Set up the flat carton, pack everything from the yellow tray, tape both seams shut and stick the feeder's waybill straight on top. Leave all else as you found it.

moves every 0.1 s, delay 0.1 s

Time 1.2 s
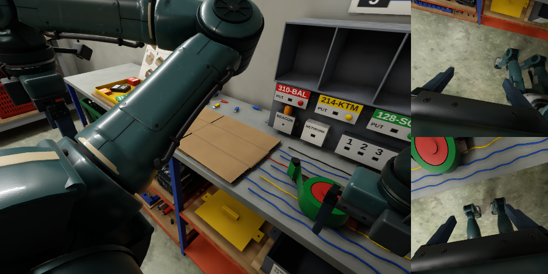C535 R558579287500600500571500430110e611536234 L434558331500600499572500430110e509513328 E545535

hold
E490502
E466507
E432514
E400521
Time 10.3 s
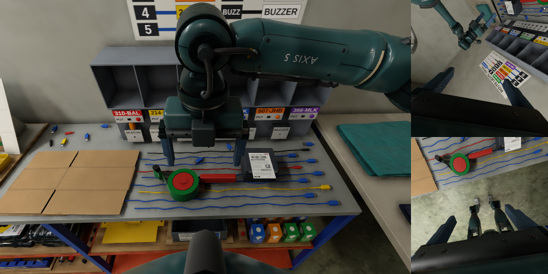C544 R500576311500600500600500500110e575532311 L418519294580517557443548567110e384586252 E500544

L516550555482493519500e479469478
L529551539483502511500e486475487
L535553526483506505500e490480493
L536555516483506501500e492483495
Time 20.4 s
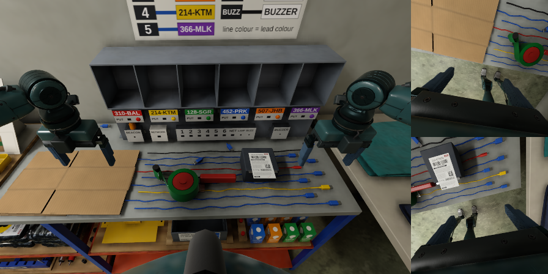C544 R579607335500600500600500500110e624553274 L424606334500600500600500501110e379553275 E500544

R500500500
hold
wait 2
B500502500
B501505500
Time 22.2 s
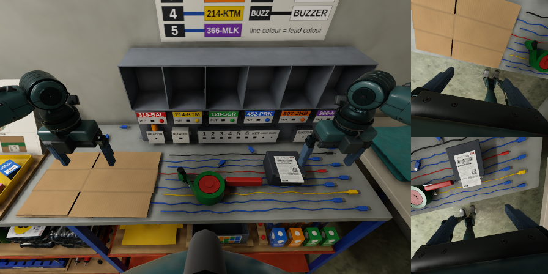C544 R579607335500600500600500501110e624553275 L424606334500600500600500501110e379553275 E500544

B505536503
B505537503
B506538503
B506539504
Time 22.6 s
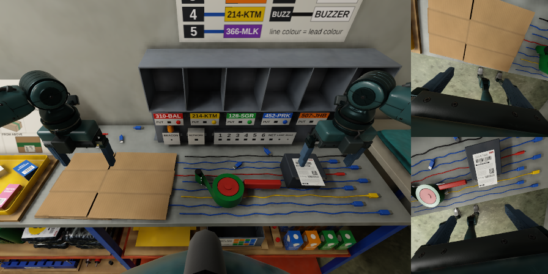C544 R579607335500600500600500501110e624553275 L424607334500600500600500501110e379553275 E500544

B506540504
B506541504
B506541503
B506541503
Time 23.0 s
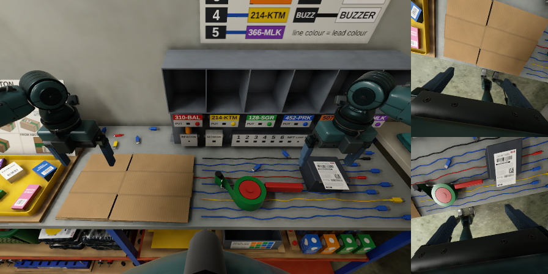C544 R579607335500600500600500501110e622553275 L424607334500600500600500501110e377553275 E500544

B506540504
B506540504
B506540504
B505540503
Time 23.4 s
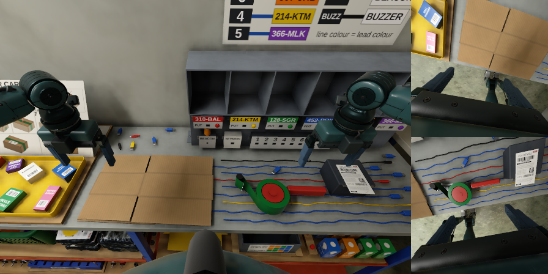C544 R579607335500600500600500501110e624553275 L424607334500600500600500501110e379553275 E500544

B505538503
B505537503
B506536504
B505534503
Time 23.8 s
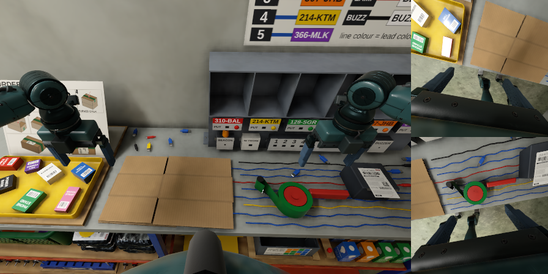C544 R579606335500600500600500501110e624553275 L424607334500600500600500501110e379553275 E500544

B505532503
B504530503
B504529503
B504526502
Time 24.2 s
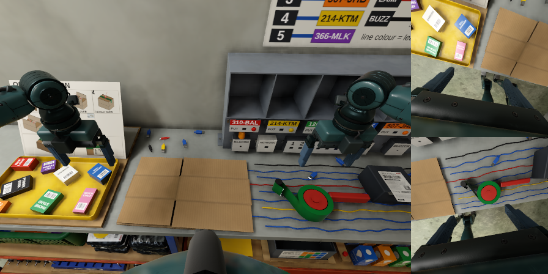C544 R579607335500600500600500501110e623553275 L424607334500600500600500501110e378553275 E500544

B504524502
B503521502
B503519502
B502516501
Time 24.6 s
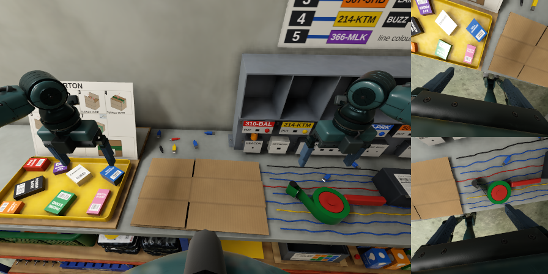C544 R579607335500600500600500501110e624553275 L424607334500600500600500501110e378553275 E500544

B502513501
B502510501
B501508501
B501505500
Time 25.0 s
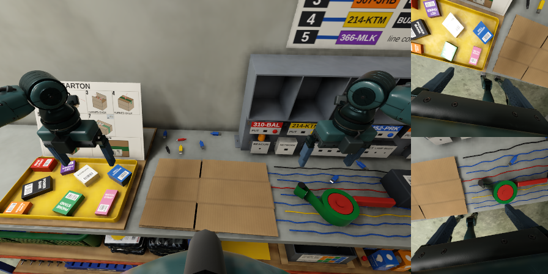C544 R579607335500600500600500501110e624553275 L424607334500600500600500501110e379553275 E500544

hold
hold
hold
hold
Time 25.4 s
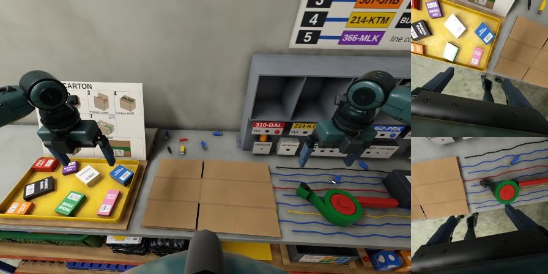C544 R579607335500600500600500501110e624553274 L424607334500600500600500501110e379553275 E500544

hold
hold
R498502501500500501500 L502502501500500500460
R485514505500501504500 L512513509500501500460
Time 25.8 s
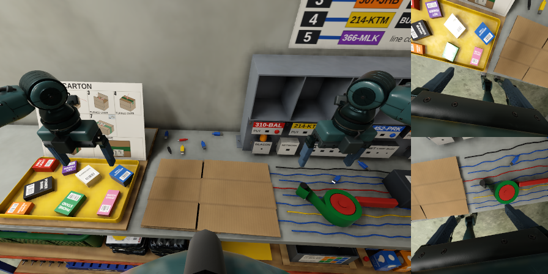C544 R579607335500600500600500501110e624553275 L424607334500600500600500501110e379554275 E500544

R470527511500503507500 L522525517500502500460
R463534514500504509500 L528531521500503500460
R463534514501503510500 L528531521500503500460
R464533512501503510500 L528530520500503500460
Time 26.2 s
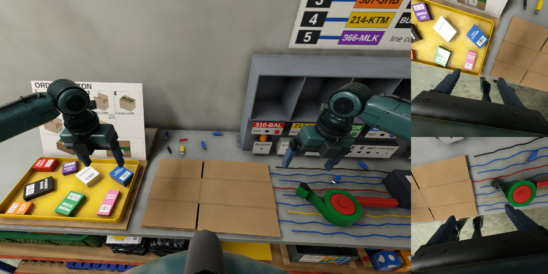C544 R567618339489599500599511497110e618561280 L433617341500600500600500498074e388560284 E500544

R465532512501503509500 L528531520501503500460
R471532511501503507500 L525531520501503500460
R479531507501502505500 L522530518501503500460
R489529504500501503500 L517528513501502500460
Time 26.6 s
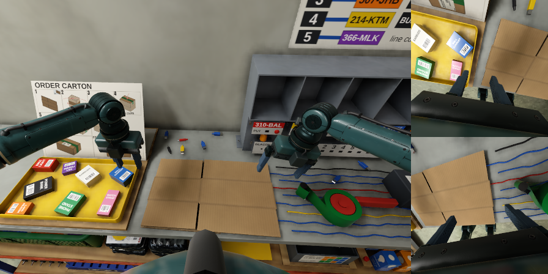C544 R553631344478597502597522493110e611569284 L444630350500600500600500493040e400567292 E500544

R496528502 L510527508501501500465
R499528500e495508500 L504527504
R500527499 L500526501e507508501
R500527500 L499525500e505507500
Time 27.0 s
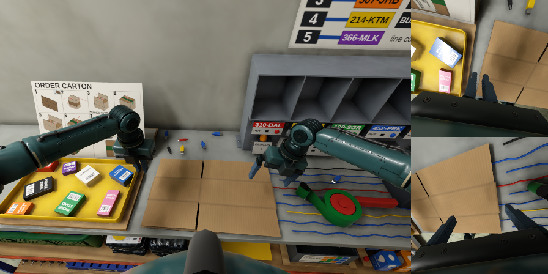C544 R551642345476597501597524492110e609572285 L448640353500600500600500492008e405571294 E500544

R500526500 L498525500
R500517500 L498526500
L498524501
L499515500
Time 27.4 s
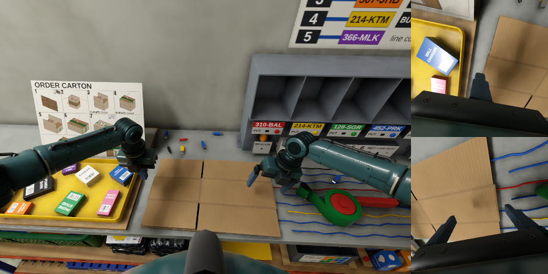C544 R551652345476597501597524492110e606576285 L447651353500600500600500492000e407574294 E500544

L499505500500500500500
hold
hold
R500500500
R500501500 L499502499
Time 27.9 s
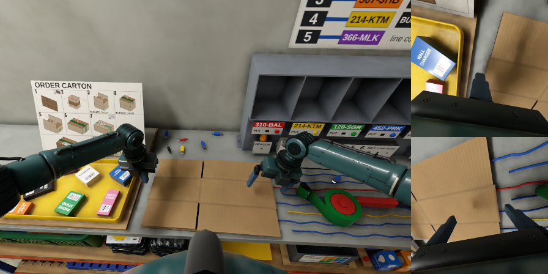C544 R551652345476597502597524492110e606576285 L447655353500600500600500492000e409576294 E500544

R499503500 L499504499
R498504500 L499505498
R498503500 L499505498500499500500
R499503500 L498505499
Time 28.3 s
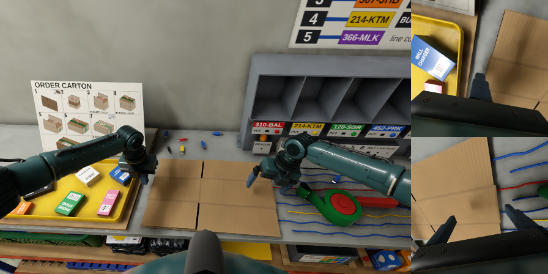C544 R551653345476597502597524492110e606576285 L447656352500600500600500492000e409576293 E500544

R499504499500499500500 L499505499
R499505499 L500505499
R500505500 L500505500
R500505500 L500505500
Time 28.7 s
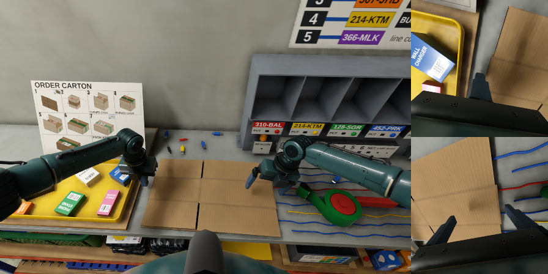C544 R551655345476597501597524493110e605577285 L446659352500600500600500493000e409578293 E500544

R500505500 L500505500
R500506500 L500506500
R500506500 L500506500
R500505500 L500505500
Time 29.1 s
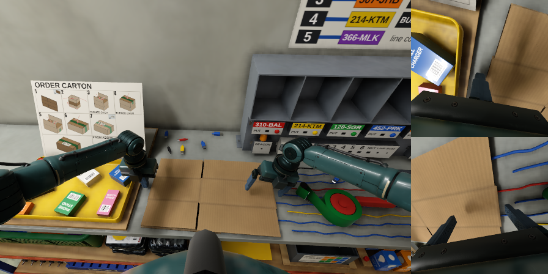C544 R551657345476597501597524493110e604578285 L446661352500600500600500493000e410578293 E500544

R500505500 L500505500
R500505500 L500505500
R500505500 L500506500
R500505500 L500505500
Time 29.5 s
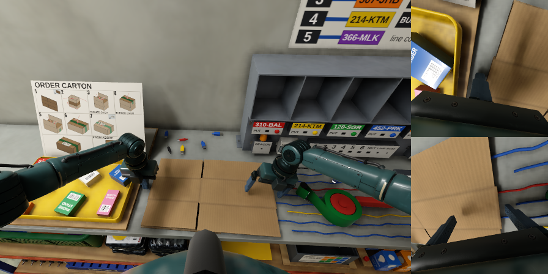C544 R550659345476597501597524493110e603579285 L446663352500600500600500493000e411579293 E500544

R500506500 L500505500
R500506500 L500505500
R500500500 L500500500
hold
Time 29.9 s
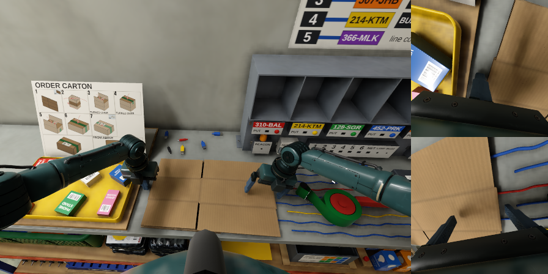C544 R551661345476597502597524493110e603580286 L446664353500600500600500493000e412580293 E500544

hold
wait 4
R500502500
R500504500
R500500500
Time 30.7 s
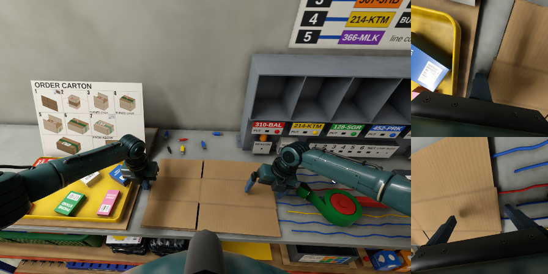C544 R551661345476597501597524493110e603580285 L446664352500600500600500493000e412580293 E500544

hold
hold
hold
hold
hold
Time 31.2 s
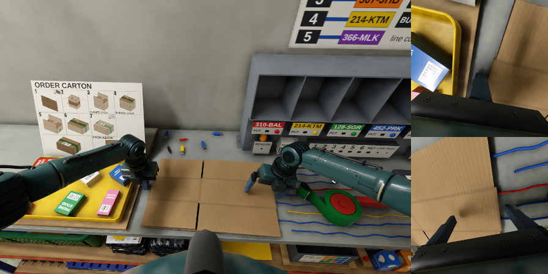C544 R551660345476597501597524493110e603580285 L446664352500600500600500493000e412580293 E500544

hold
R498500500 L502500500
R496500501 L503500500
R494500501 L504500500
R494500501 L504500500
R494499501 L505500500
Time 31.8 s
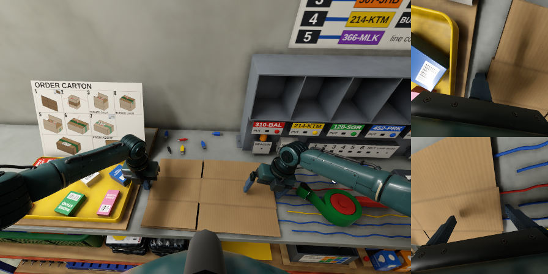C544 R549660345476597501597524493110e602580286 L447664352500600500600500493000e412580293 E500544

R495499501 L505499500
R495500501 L504499500
R495500500501500501500 L505499500
R500500500500500500500 L500500500
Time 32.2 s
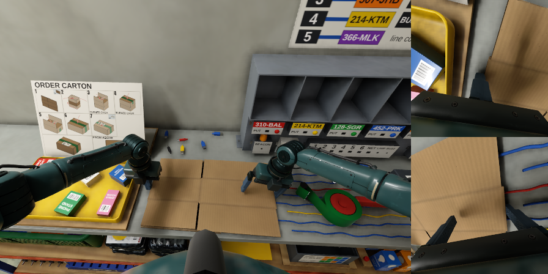C544 R548660345477597501597523493110e601580286 L449664352499600500600501493000e413580293 E500544

R500500499500500501500
R500500500
hold
R500500500
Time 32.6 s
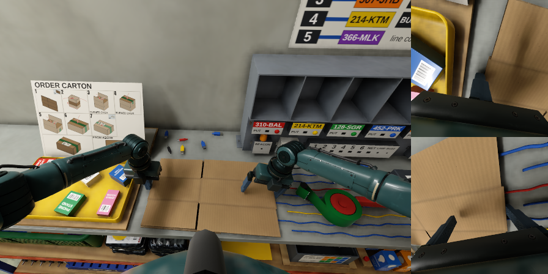C544 R548660345476597502597524493110e601581286 L449664352500600500600500493000e413580293 E500544

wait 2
R497499500
R494497500 L501501500
R493491501 L503501500
R495484501 L507500499500500499500
